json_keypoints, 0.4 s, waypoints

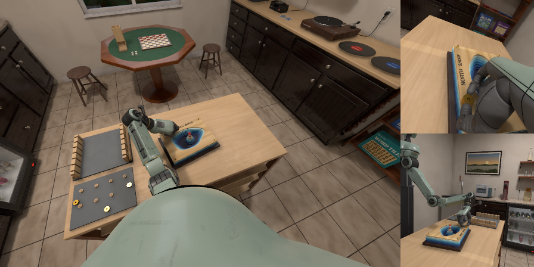R 674 94 62, 23 -6 -97, -9 -99 4, 11, tips 21 35 129, 24 76 130, 8 54 76, -14 52 67. Base. Camera 103 -10 796, 59 -9 -81, -15 -99 0
{"arm": {"points": [646.7, 101.4, 178.8, 675.9, 109.2, 61.6, 673.0, 78.3, 62.9], "thumb": [21.5, 35.1, 128.7], "index": [23.6, 76.2, 130.4], "middle": [8.1, 54.2, 76.0], "ring": [-13.5, 51.6, 67.3]}, "base": [0.0, 0.0, 0.000]}

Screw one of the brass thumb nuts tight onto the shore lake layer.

{"arm": {"points": [645.6, 89.5, 181.0, 668.2, 112.2, 63.8, 680.9, 76.7, 65.5], "thumb": [21.5, 31.0, 128.4], "index": [22.5, 80.2, 130.4], "middle": [8.1, 53.8, 76.2], "ring": [-13.5, 50.6, 68.3]}}
